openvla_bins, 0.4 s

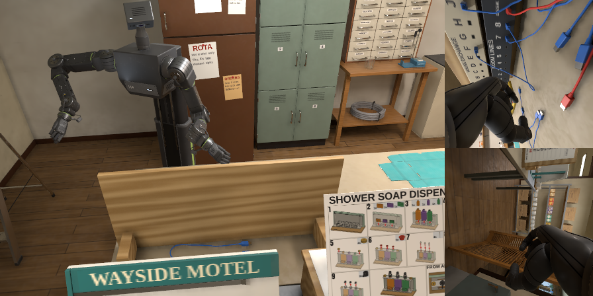R -829 -33 1641, -64 76 13, 42 48 -77, 15, tips 14 20 91, 14 59 92, 5 37 63, -8 33 55, -18 33 50. L 28 68 1568, 70 41 58, -37 -50 79, 16, tips 14 -19 91, 14 -59 91, 5 -37 63, -8 -34 56, -18 -33 50. Base. Camera 1019, -4 -84 -54

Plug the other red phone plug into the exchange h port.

129 128 127 128 128 128 49 128 128 128 128 128 128 128 128 128 128 128 128 128 128 128 129 129 127 128 128 127 51 128 128 128 128 128 128 128 128 128 128 128 128 128 128 128 128 123 126
